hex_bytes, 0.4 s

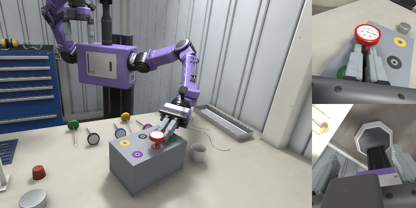R -319 81 862, 0 100 0, -97 0 24, 94. L 41 309 503, -45 35 -82, -88 0 48, 12. Camera 1258, 3 38 92, 100 -7 0

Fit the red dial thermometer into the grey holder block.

8008008008008008000007F77F47FB800800800DFA
